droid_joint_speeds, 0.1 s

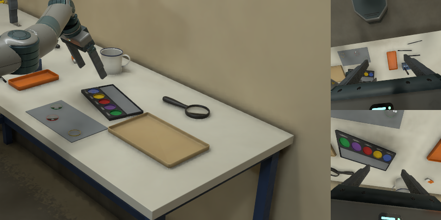R joints 89 2 -83 44 -114 75 -136, 889 -15 97, 44 0 -90, 0 100 0, 113. L joints 110 26 -87 78 -75 105 -126, 665 161 290, 0 0 -100, 0 100 0, 128. Torso joints 650. Camera -170 -1445 838, 63 63 -45, 72 -69 5

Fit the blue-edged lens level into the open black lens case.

[0.13, 0.09, 0.02, 0.24, 0.06, 0.17, 0.11, 0.00, 0.00, 0.00, 0.00, -0.01, 0.00, 0.00, -0.01, 0.00, 0.000]
